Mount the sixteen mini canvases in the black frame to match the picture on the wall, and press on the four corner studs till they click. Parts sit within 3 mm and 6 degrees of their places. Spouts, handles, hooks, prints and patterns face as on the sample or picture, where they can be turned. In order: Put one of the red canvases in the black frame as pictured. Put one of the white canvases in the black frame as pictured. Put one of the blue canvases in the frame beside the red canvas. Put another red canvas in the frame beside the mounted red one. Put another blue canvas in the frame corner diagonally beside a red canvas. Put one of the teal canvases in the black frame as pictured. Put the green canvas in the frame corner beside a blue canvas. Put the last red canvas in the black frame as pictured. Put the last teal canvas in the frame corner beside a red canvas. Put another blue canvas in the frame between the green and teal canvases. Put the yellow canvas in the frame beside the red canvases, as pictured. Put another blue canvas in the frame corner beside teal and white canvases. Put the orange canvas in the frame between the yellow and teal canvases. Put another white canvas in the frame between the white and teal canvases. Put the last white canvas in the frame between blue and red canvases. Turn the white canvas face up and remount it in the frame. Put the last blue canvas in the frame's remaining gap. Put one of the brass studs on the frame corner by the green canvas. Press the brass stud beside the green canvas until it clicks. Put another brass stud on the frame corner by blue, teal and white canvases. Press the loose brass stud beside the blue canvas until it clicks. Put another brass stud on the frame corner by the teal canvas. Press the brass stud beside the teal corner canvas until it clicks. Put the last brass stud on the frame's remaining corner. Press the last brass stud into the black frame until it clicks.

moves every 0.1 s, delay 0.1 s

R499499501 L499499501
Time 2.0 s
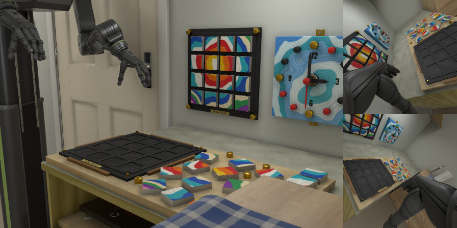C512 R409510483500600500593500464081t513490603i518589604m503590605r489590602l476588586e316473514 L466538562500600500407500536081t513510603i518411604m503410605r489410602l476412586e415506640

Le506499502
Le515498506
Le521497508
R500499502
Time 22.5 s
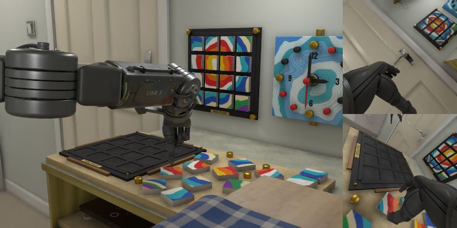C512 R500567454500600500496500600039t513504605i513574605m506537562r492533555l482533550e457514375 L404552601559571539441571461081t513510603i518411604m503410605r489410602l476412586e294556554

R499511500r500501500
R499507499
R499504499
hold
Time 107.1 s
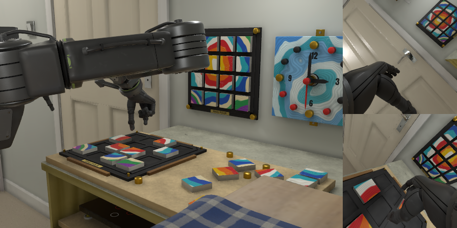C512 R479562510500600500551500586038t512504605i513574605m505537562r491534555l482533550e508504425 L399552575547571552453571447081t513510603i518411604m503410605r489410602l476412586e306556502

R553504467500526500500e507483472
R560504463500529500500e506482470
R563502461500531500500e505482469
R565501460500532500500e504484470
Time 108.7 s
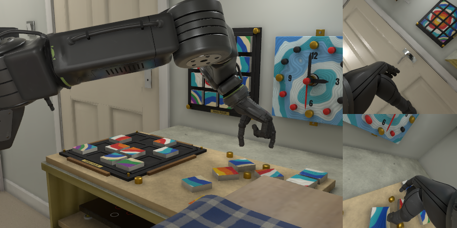C512 R558563463499600501596501471039t512504605i513574605m505537562r491534555l482533550e512499400 L399552575547571552453571447081t513510603i518411604m503410605r489410602l476412586e306556502

R559504463499529499500e500513523
R552509468500526499500e499517527
R539517476500520499500e499521528
R528521483500514499500
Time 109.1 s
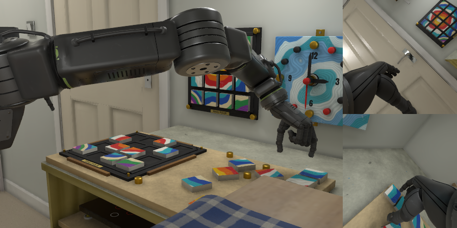C512 R577565452499600500582501442039t512504605i513574605m505537562r491534555l482533550e512504408 L399552575547571552452571448081t513510603i518411604m503410605r489410602l476412586e306556502

R516518490
hold
hold
hold
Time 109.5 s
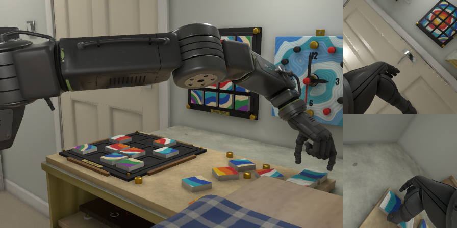C512 R582570449500600500576500435039t512504605i513574605m505537562r491534555l482533550e512508411 L399552575547571552452571447081t513510603i518411604m503410605r489410602l476412586e305556502

hold
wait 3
R498499500
hold
hold
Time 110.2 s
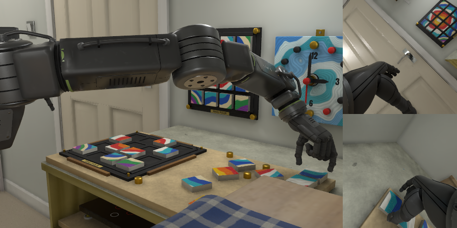C512 R582571449500600500576500435039t512504605i513574605m505537562r491534555l482533550e512508411 L399552575547571552452571448081t513510603i518411604m503410605r489410602l476412586e306556502

hold
R499506499500501500500
R499512499
R499514499
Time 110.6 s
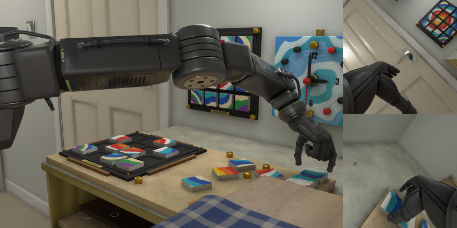C512 R582572449500600500576500435039t512504605i513574605m505537562r491534555l482533550e512509412 L399552575547571552452571448081t513510603i518411604m503410605r489410602l476412586e305556502

R499513499t500501500i500497500
R499508499t500504500i500494500
R499505499
Rt500503500i500495500
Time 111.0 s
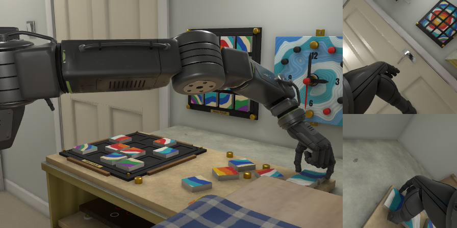C512 R582576449500600500575500434034t512507605i513569605m505537562r491534555l482533550e512511413 L399552575547571552452571448081t513510603i518411604m503410605r489410602l476412586e305556502

R499501499t500503500i500495500
Ri500499500
Ri500496500
Rt501507500i501491500m500500498r500500498l500500498
Rt501511499i501487499m500500497l501500498
R500498499r500500497l501500498
R499490499t500513499i501487498m500500497l501500498
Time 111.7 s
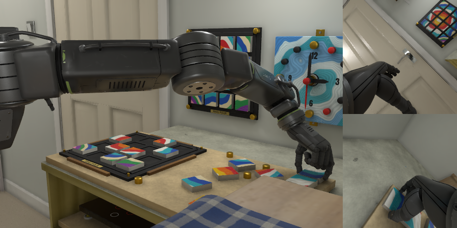C512 R582576449500600500576500434031t513509605i513567606m505537561r491534554l482533549e512511413 L399552575547571552452571448081t513510603i518411604m503410605r489410602l476412586e306556502

R498480500500499500500r500500498
R492471504500494500500m500500497r500500498l500500498
R484466510500488500500t501513499r500500498l500500498
R472469520500479500500e501474477
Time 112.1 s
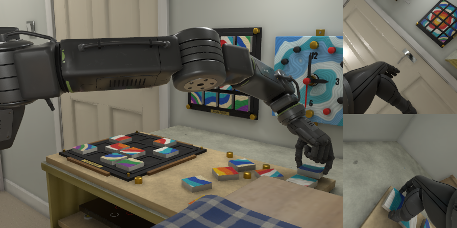C512 R581570450500600500578500437030t512509605i512566605m505537557r492533551l482533546e512506409 L400552575547571552452571448081t513510603i518411604m503410605r489410602l476412586e305556502

R462475528500470500500m500500498r500500498l500501498e500476473
R452485534500462501500e499479472
R447492539501457501500e499485476
R443496541501455501500m500501498r500501499l500501499
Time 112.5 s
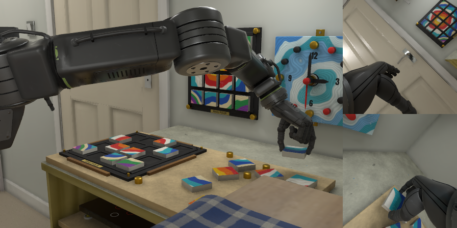C512 R570563459501600499594499465030t512509605i512566605m505537555r492533549l482534544e512499401 L399552575547571552452571448081t513510603i518411604m503410605r489410602l476412586e306556502

R441499542501454501500
R441499542500453501500
R441500543500453501500e499496495
R441499543500453500500r500501499l500501499e499495501
